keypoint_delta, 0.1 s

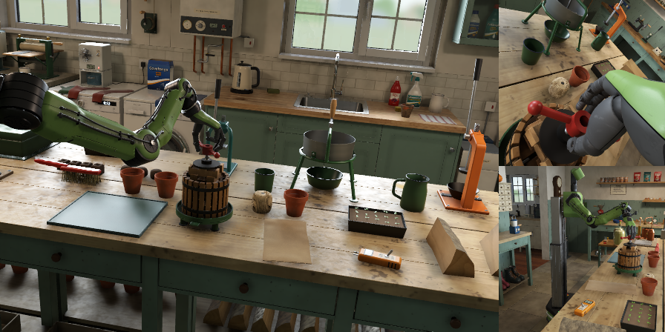R -106 498 1606, 0 100 -1, 95 0 31, 44, tips 15 17 124, 24 77 126, 6 77 126, -10 41 61. Base. Camera 766, 2 33 95, 100 -7 0

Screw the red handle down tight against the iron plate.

R500494500496499499505499502t500499500i500501500m500500500r500499504 B500500500
